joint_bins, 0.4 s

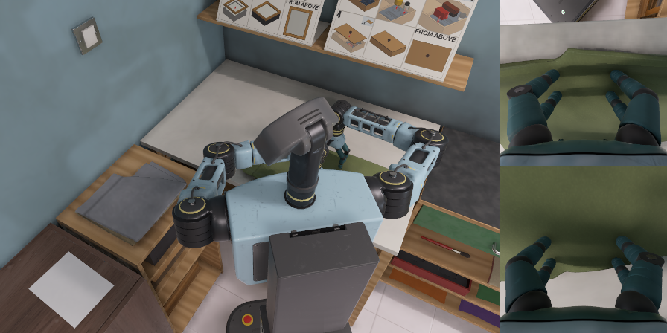R joints 72 54 -83 96 79 -83 -7, 492 -261 26, 0 0 -100, 66 76 0, 90, tips 19 -53 131, 19 53 131, -19 53 131, -19 -53 131. L joints 73 -10 -92 79 -107 87 139, 356 -144 20, 0 0 -100, 66 75 0, 71, tips 19 45 131, 19 -42 131, -19 -43 131, -19 44 131. Torso joints 655. Base. Camera -411 172 1072, 65 -9 -75, -16 -99 -2

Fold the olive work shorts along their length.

127 128 128 127 128 129 128 204 128 128 128 128 128 128 128 128 128 128 128 128 127 128 127 127 127 127 127 162 128 128 128 128 128 128 128 128 128 128 128 128 128 128 128 128
